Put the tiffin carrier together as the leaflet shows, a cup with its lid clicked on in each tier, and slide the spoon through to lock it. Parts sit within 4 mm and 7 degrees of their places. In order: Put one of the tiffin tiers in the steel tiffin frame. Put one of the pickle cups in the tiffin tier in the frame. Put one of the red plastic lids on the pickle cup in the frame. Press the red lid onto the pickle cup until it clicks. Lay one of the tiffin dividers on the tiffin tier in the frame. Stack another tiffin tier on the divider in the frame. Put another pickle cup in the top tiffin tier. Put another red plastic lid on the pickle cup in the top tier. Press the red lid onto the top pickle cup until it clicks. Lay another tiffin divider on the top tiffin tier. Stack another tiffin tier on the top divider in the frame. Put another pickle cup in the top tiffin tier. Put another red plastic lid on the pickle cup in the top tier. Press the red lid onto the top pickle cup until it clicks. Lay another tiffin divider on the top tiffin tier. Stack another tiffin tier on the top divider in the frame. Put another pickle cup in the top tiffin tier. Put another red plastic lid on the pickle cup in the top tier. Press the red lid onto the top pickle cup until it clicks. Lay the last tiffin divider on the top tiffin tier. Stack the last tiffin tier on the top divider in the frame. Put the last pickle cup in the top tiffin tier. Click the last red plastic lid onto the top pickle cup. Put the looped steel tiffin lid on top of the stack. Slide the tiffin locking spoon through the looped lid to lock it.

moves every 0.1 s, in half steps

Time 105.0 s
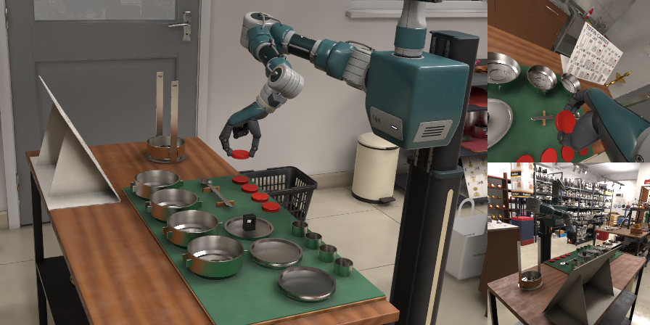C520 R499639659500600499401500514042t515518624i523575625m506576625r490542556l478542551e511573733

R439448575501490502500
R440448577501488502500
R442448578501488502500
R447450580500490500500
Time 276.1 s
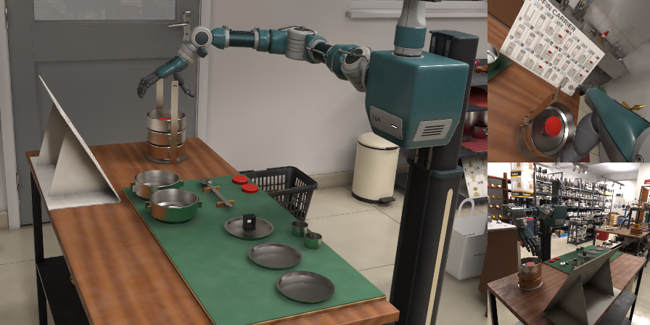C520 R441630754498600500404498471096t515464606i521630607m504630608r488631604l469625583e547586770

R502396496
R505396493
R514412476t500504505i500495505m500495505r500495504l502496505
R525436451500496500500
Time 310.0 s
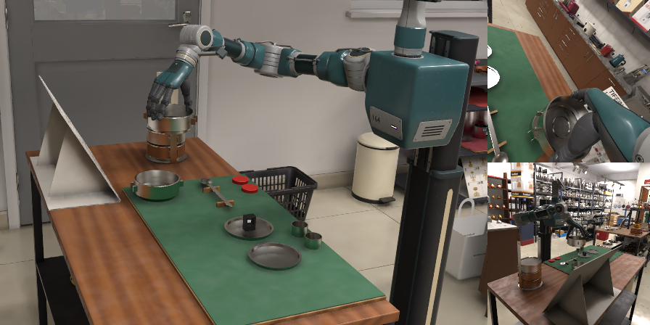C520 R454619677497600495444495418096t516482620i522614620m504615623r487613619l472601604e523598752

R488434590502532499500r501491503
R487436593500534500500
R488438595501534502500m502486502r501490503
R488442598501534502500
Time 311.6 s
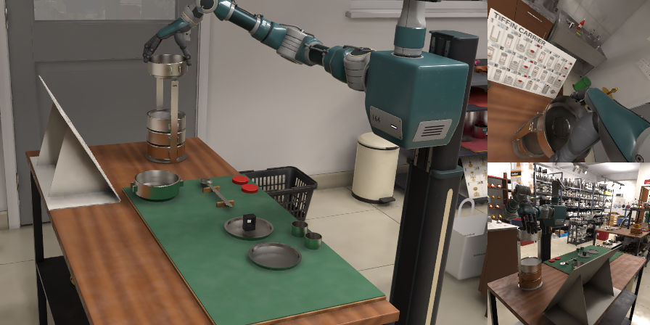C520 R441603752496600499400496496096t515481620i522614621m504614623r487611619l472601604e542588768

R503508501m501489502r502489503
hold
hold
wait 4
R503498498501500502500
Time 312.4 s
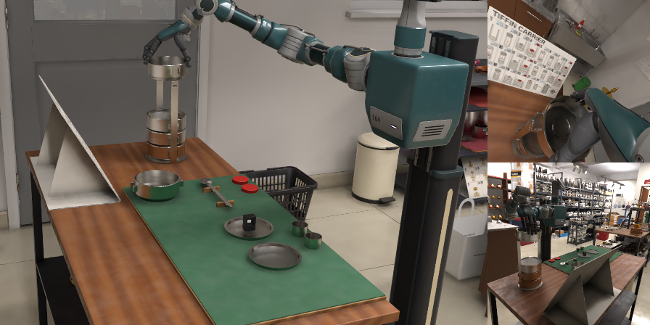C520 R441603752496600499400496496096t515481620i522614621m504614623r487611619l472601604e543588768

R504498500499500503500
R504498500
R504498500498500504500
hold
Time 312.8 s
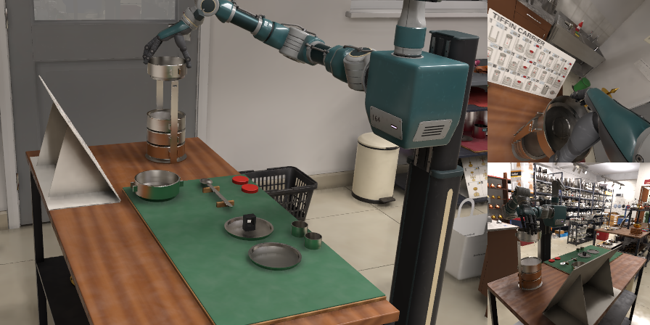C520 R441604752494600498400493496096t515481620i522614621m504614623r487611619l472601604e544587769

R504498500498500504500
hold
R503498498498500504500
R503500498
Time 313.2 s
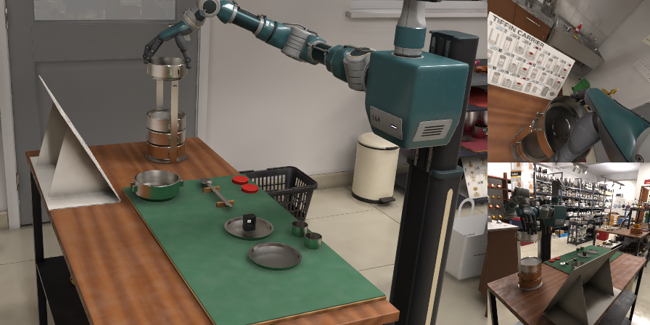C520 R441604752492600496400491496096t515481620i522614621m504614623r487611619l472601604e546587770

R504502500t497525505i497479506m501490501
R502504499498502501500
R502506499
R503508498
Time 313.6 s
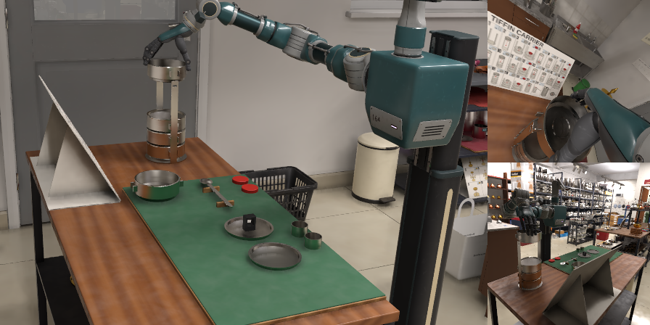C520 R441605752491599495400491497096t515481620i521613621m504614622r487611619l472601604e547586770

R503508498t497526505i497478507r501488504
R503508498
R503508498
R503508498r502486504
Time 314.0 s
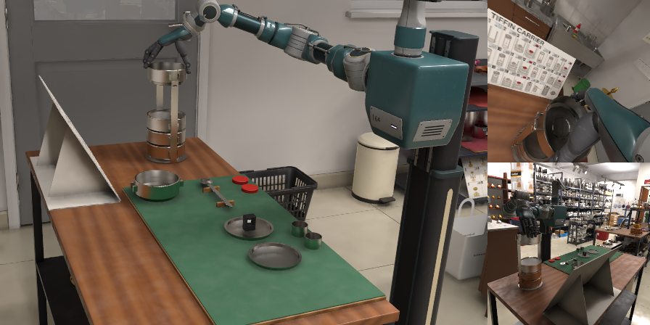C520 R441608752491600495400491497096t515481620i521613621m504614622r487611620l472601604e547586770

R503508498
R504508500
R504508500
R503506498
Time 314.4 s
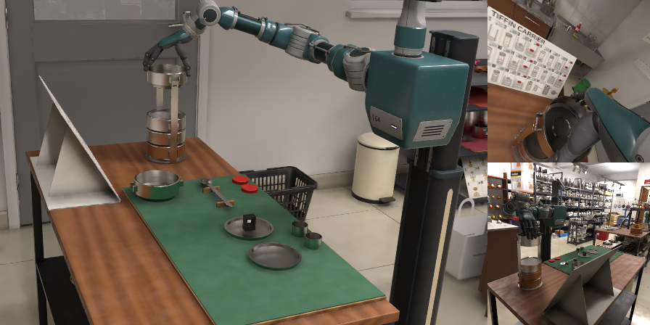C520 R441610752491599495400491497096t515481620i521613621m504614622r487611620l472601604e548586771

hold
R504500500500500500500
hold
hold
R502516499
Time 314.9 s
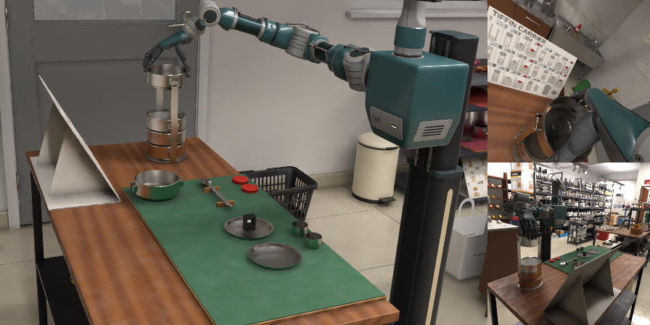C520 R441610752491599495401491497096t515481620i521613621m504614622r487611620l472601604e549586771

R502538499t496525505i498479506r503486504
R502558499
R502570499
R502572496
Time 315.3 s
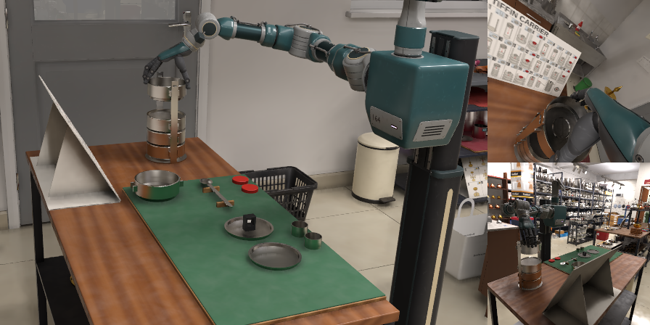C520 R441622752491599495400491497096t515481620i521613621m504614622r487611620l472601604e550585772

R502564496t496526505r503485504
R501546497
R501530497
R502518496
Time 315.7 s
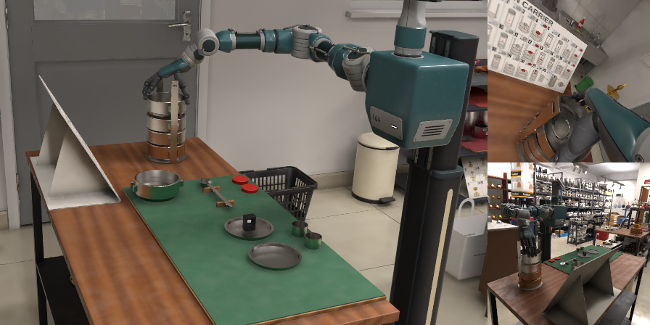C520 R441633752491599495400491497096t514481620i521613621m505614622r487611620l472601604e551585772

R502510496
R502508499
R502510499500500500500t498526505m500490502r502484504
hold
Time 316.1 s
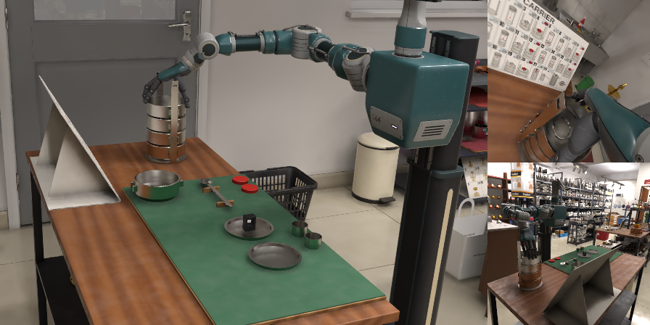C520 R441635752491599495400491497096t514481620i521613621m505614622r487611620l472601604e551585772

hold
R502498499500500500500
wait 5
Rt499526505m500490502r503484504
hold
Rt499525505i498480506r503488503
R503498498500500500500t499512503i499491503m500496501r501493502
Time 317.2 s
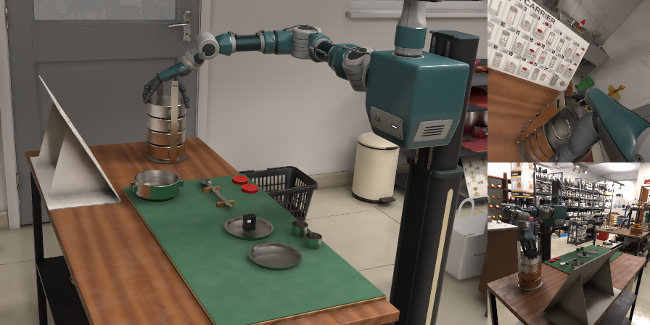C520 R441635752491599495401491496096t515481620i521613621m504615622r487612620l472601604e551585772

Rt499500500i500501500m500501500r499500500
Rt499499499m500501499r500501500l500501500
Rt499498499i500500499m500501499r500501499l500502499
Rt500498498i500503498m500501498r501501499
Rt500497498i500507496m500503498r500503498l500504498
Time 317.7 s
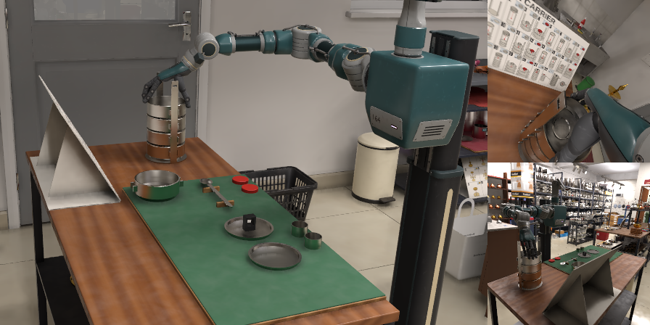C520 R441635752491599495401491496096t515478618i521614621m504617621r487614619l472603603e551585772

Rt500493494i499506494m500507494r501510493l500512491
Rt497493495i500510492m500505496r501508493
R502498499t499497497i500506494m500502497
Rt501500500i500501499
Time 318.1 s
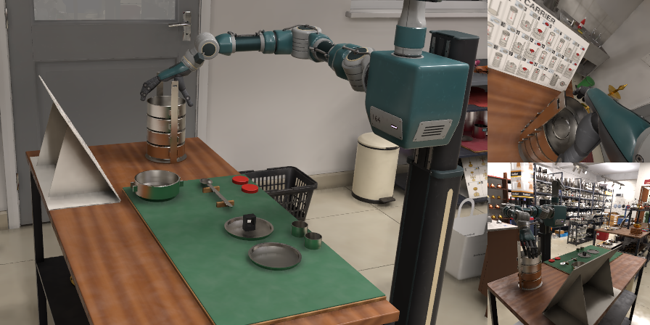C520 R441635752491599495400491496096t513472613i521623613m504622616r488622612l473611597e551585772

R502492499
R503480498r500499500l499504497
R503472498
R503468498i500499500l499504496
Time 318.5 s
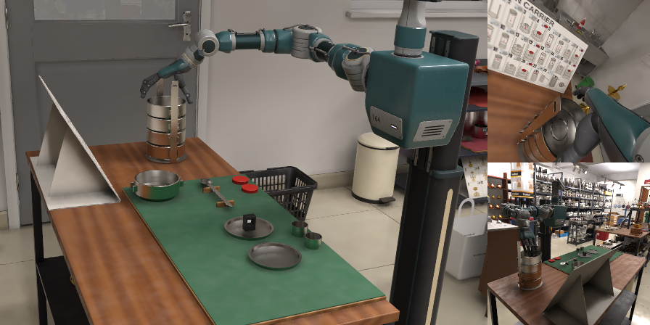C520 R441632752491599495400491496096t515472614i521621615m504622616r488622612l472614595e551585772

R502474499l499504497
R502484499
hold
R503496498
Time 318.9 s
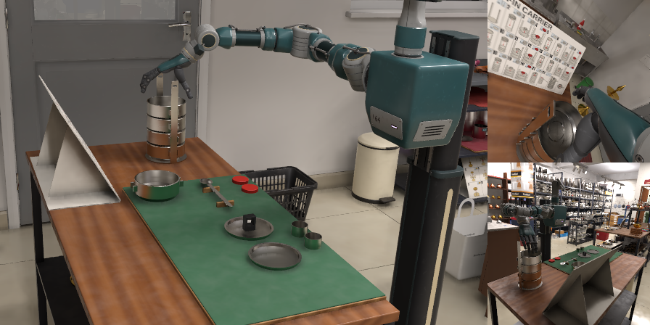C520 R441629752491599495400491496096t515472614i521620615m504622616r488621612l471618592e551585772

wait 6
Rt500501501i500500501
Rt500504503i501496504m500497502r500491504l500499501
Rt502508505i502490507m501493505r500457504l501482512
Rt501512507i502487508m502488508r501427480l505442510
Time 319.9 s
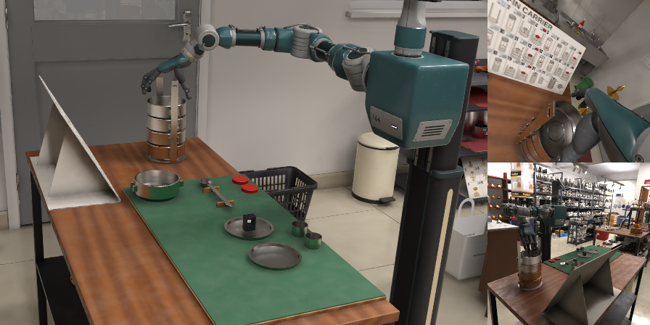C520 R441629752491599495400491496096t516478618i522614620m505617619r488590617l472605601e551585772

Rt500511506i502489506m502488507r502436455l507426481
Rt501507504i501494503r502467458l505448457
Rt499504502r501493475l503481464
Rm500499501l501499483
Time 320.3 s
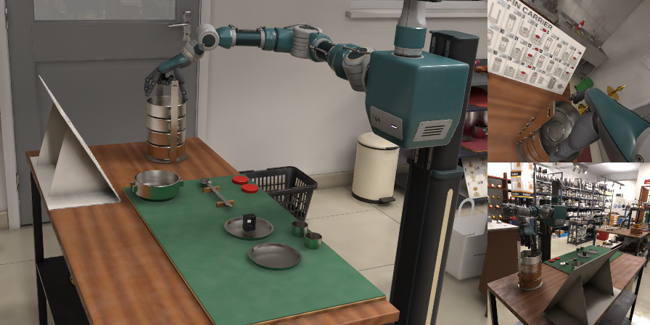C520 R441629752491599495400491496096t516487623i524606624m506607625r490540569l478539564e551585772

Rr500500495
R503486498l500501497
R503464498l500500498
R503436498
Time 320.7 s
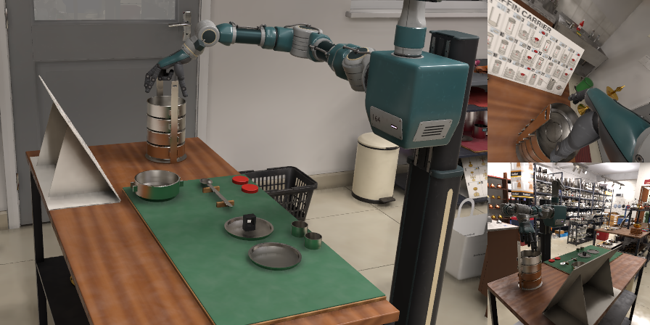C520 R441624752491599495400491496096t515488623i524606624m506607625r490540566l478539560e551585772

R502410496
R510406485t500507501i500495501m500494500
R523420468502498499500t500512501i500489501m500489500
R537446444502492499500t500514501i500488501m500488500
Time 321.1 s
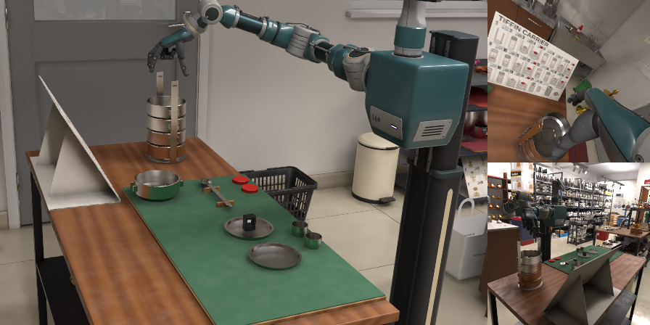C520 R444607748491600495401491495086t515496624i524597626m506598625r490540566l478539560e549585771

R550472422502488499500i500489500m500488500
R559492407502486499500i500489500m500488500
R561498402500484500500t500503499i500490500m500489500
R559502398499484498500t500508500i500496500m500495500
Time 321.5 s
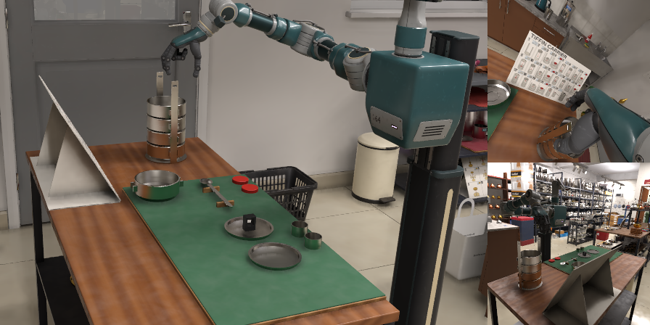C520 R456605728492600496402491484063t515505625i524583626m506584625r490540566l478539560e553583773

R557504399501486497500t500504500i500497500m500497500
R554510399501486497500t500502500m500498500
R553518400502484499500t500502500
R553524400500484500500
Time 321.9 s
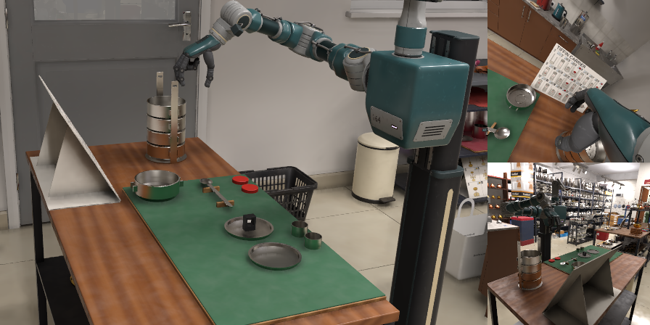C520 R467608708493600497404493474056t515510625i524582626m506581626r490540566l478539560e551584772

R550528399499484498500t500503500
R548530400501486497500t500504499i500497499m500497499
R547534398501486497500t500501500i500499500m500500499
R545534399500486500500i500501500m500501500
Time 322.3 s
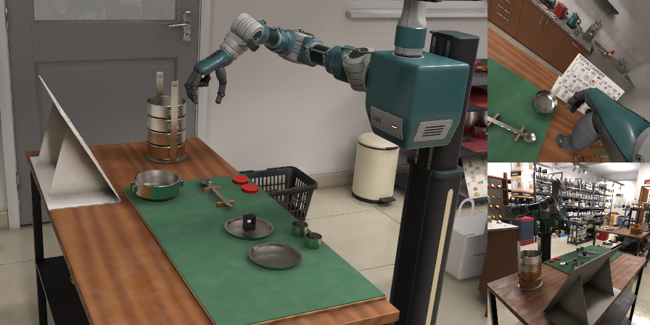C520 R477615686495600496407494464052t515513625i524580625m506580625r490540566l478539560e543589768

R546536401500484500500t500499500e447526469
R549536402502484499500
R549534402502486499500
R549536402501486497500
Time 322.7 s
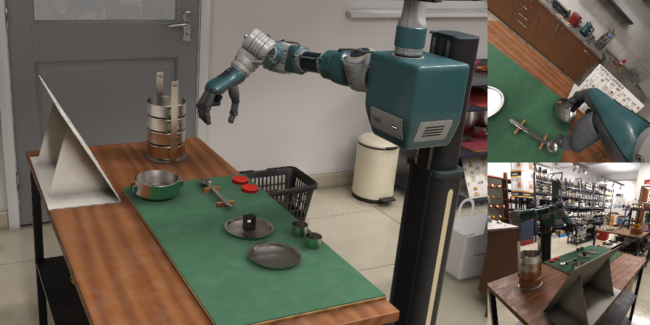C520 R487623666496600497411495454054t515512624i524582625m506581625r490540566l478539560e530596759

R549534402499486498500
R553534404500486500500
R556536405502486499500
R559536407502486499500
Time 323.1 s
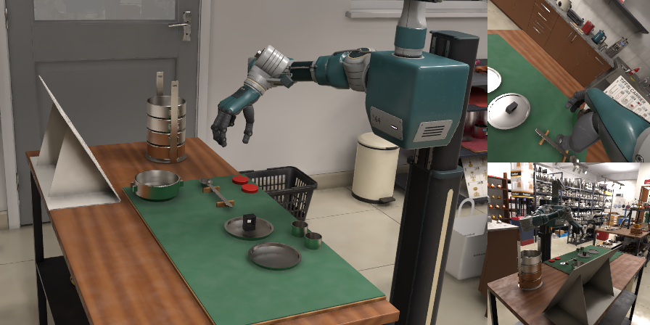C520 R497631646497600498417496445054t515512624i524582625m506581625r490540566l478539560e517605743

R562536408502486499500
R567534412502486499500
R569534416500486500500e469532412
R574534420499486498500
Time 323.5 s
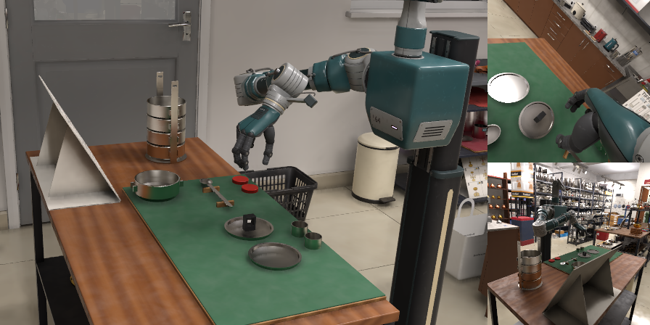C520 R511638628498600498423497437054t515512624i524582625m506581625r490540566l478539560e508613723

R578532424501486497500
R584532425502486499500
R585532427500488500500
R588534432500488500500
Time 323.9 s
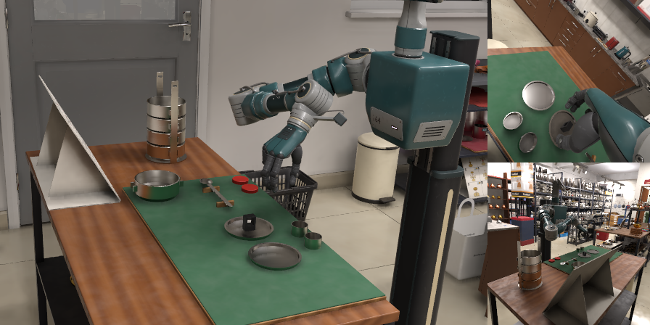C520 R529645612499600499429499430054t515512624i524582625m506581625r490540566l478539560e506621701

R588534437502488499500e510528406
R582540445502488499500e515526419
R567548456500490500500e521530444
R547556470499494498500e521534472
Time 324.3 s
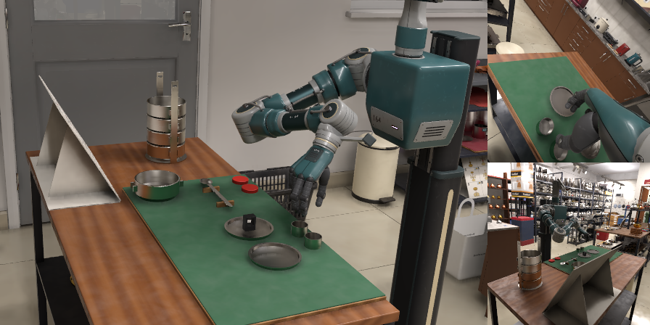C520 R544655602499600500435500424054t515512624i524582625m506581625r490540566l478539560e509628684

R528556484
R514546492500498500500
R505528497
R502512499
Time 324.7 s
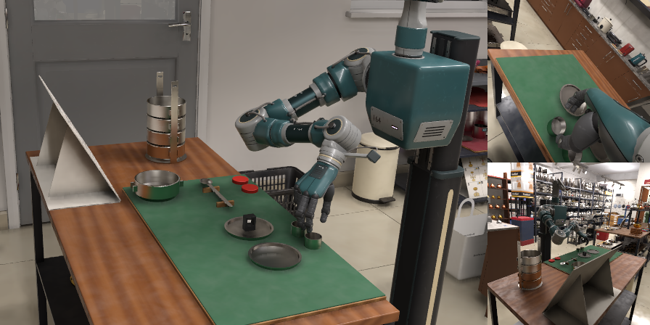C520 R546663600500600500436500424054t515512624i524582625m506581625r490540566l478539560e512633683

hold
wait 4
R502502499
hold
hold
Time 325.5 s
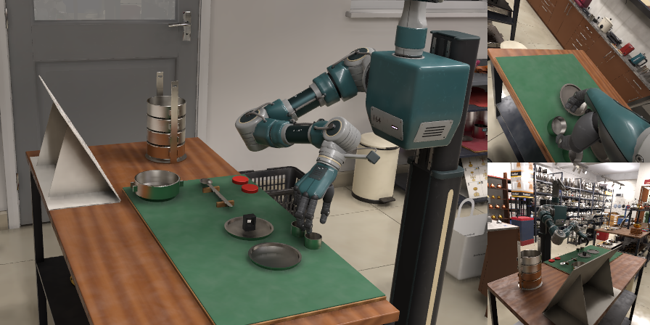C520 R546664600500600500436500424054t515512624i524582625m506581625r490540566l478539560e512633684

hold
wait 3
R504512502
R505524504
R505530504
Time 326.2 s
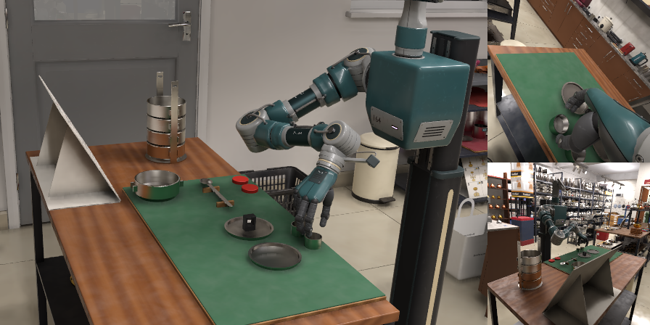C520 R546667601500600500436500424054t515512624i524582625m506581625r490540566l478539560e513634685

R503528501
R504526500
R503522501
R502514499
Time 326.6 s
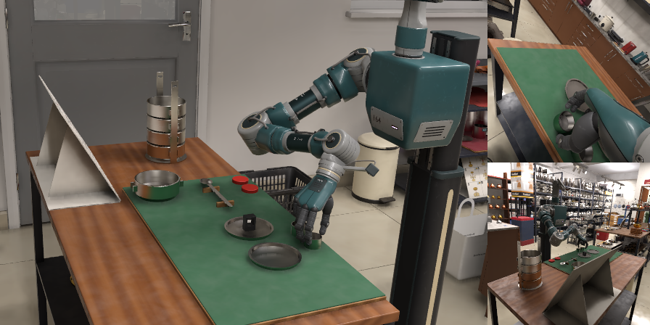C520 R547672601500600500436500424054t515512624i524582625m506581625r490540566l478539560e514636687

hold
hold
Rt500503500i500497500m500497500
Rt500509500i500492500m500492500
Rt500502500i500499500m500498500
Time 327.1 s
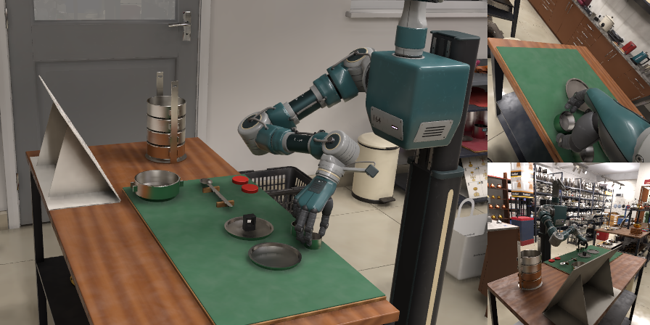C520 R547672601500600500436500424047t515516624i524578625m506578625r490540566l478539560e514637687

Rt500506500i500498500m500498500r500500499l501500499
Rt500501500i500498500m500498500r501500500l501500500
Rt500504500i500495500m500495500
Rt500504500i500495500m500495500r500500501
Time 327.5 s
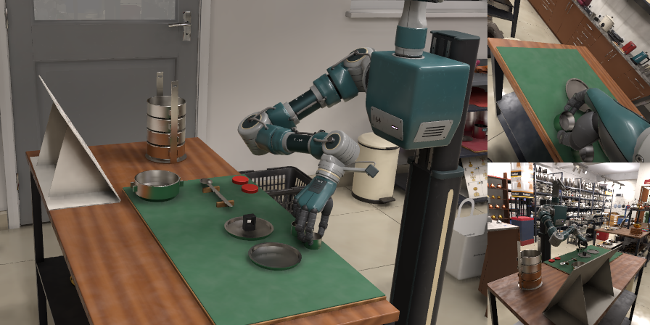C520 R547672601500600500436500424039t515520625i524574625m506574625r491540566l479539560e514637687

Rt500501500i500498500m500498500
Rt500506499i500498500m500497499r500500499l500500499
Rt501513497i499495499m500495498r500500497l500500497
Rt501517496i499493498m500493497
Rr500500497l501500497
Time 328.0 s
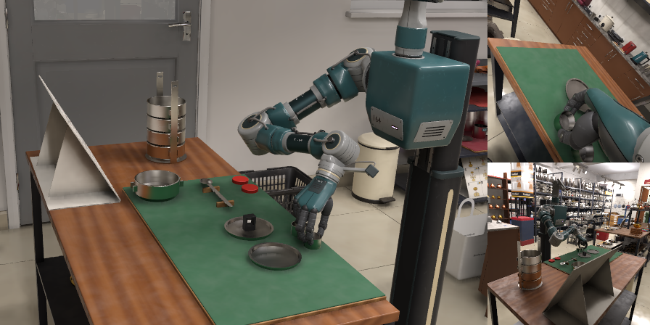C520 R547672601500600500436500424035t516522624i523572625m506573625r490540564l479539557e514637687

Rt500516496i499491498m500490497r500500497
Rt500511498i500494499m500493499r500500497l501501498
Rr500500497l500500498
R502496499r500500497l500500498
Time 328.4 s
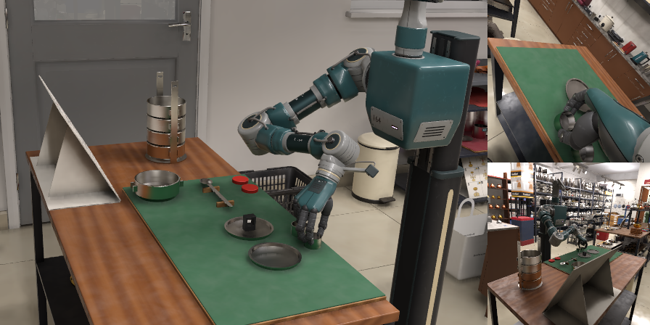C520 R547672601500600500436500424035t515522624i524572625m506573625r490540560l479540555e514637687

R502478499l500500498e491486493
R502454499e486476487
R495426503r499501498l500501498e480468486
R484410509500502500500e477460493
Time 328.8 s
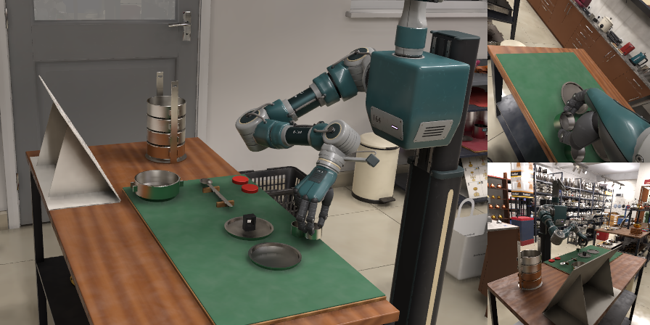C520 R546663601500600500435500424035t515522624i524572625m506573625r490540558l479540552e512633685

R460414523500504500500t501513497m500493498r500501499
R438430536500506500500t501512498r500502499l500501499
R421450546501506502500
R415462552501508502500
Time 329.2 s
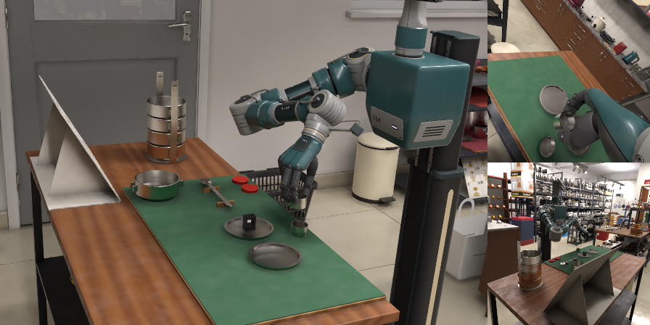C520 R534648608500600499433499426035t515522624i524572625m506573625r490542556l478541551e507624694

R417466560502508499500r500501500
R423466566502508499500
R427464573501510502500e507458603
R431464575501510502500e513456606
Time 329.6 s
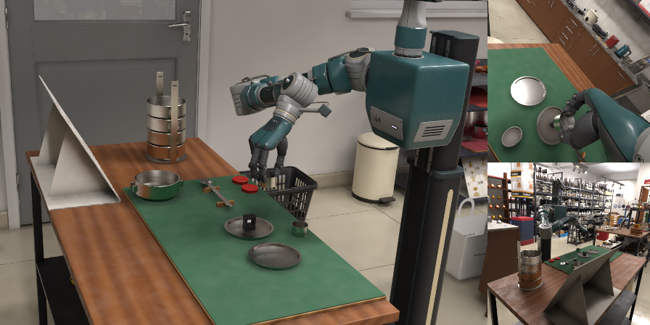C520 R516641622500600500428500430035t515522624i524572625m506573625r490543556l478542551e506616715

R437464579500510500500
R438464580500510500500
R442462583501508502500
R443462584501508502500
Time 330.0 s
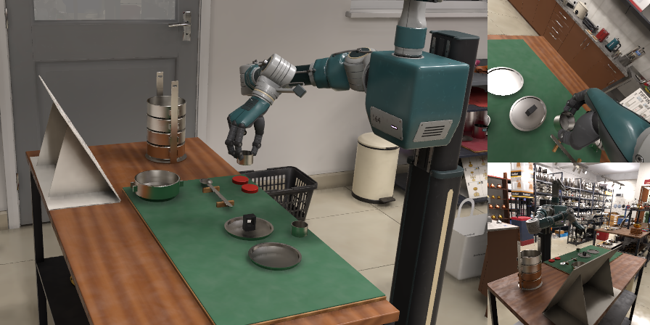C520 R502633640500600500424499435035t515522624i524572625m506573625r490543556l478542551e512608735

R444464586500510500500
R447464587500510500500
R448462589500510500500
R449462588503510501500t501513497
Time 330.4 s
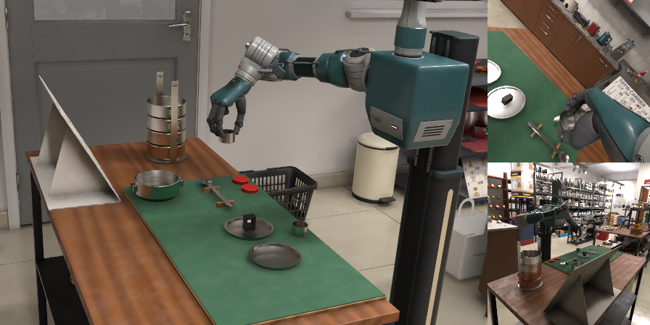C520 R490625658500600499419499441035t515522624i524572625m506573625r490543556l478542551e523600752

R450462589503510501500t501512497
R452462588500510500500
R453462590500510500500t501512498
R454462592500508500500t501514498m500492498
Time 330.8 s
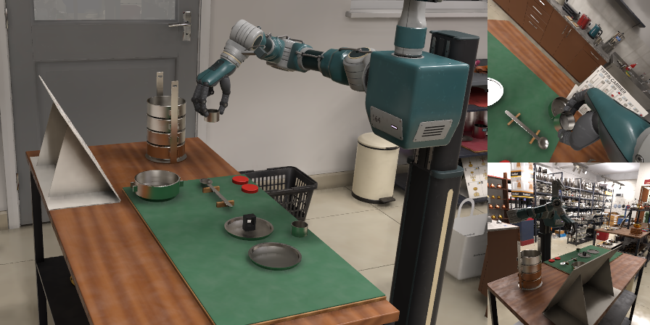C520 R479617678500600499415499447035t516522624i524572625m506573625r490543556l478542551e534593762

R454462592501510502500t501515497i499493499m500491498
R456462591501510502500t502517496m500491497
R456464591500510500500
R455466593500510500500t501512497i499495499m499493498
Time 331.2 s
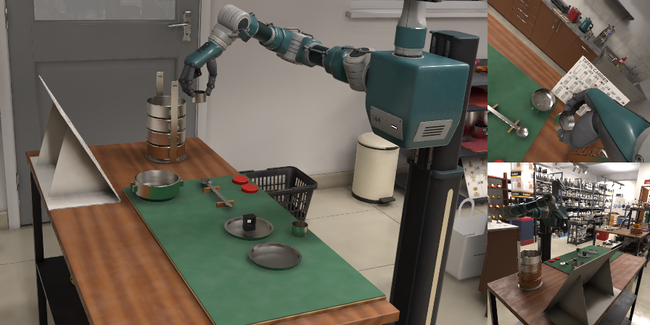C520 R469609697499600499412499453035t516522624i524572625m507572625r490543556l478542551e542589768

R456470595503510501500t500513497i499494499m499492498
R456474595503510501500t500515497i499493499
R456480595500510500500t501517496m500491497
R454486596500510500500
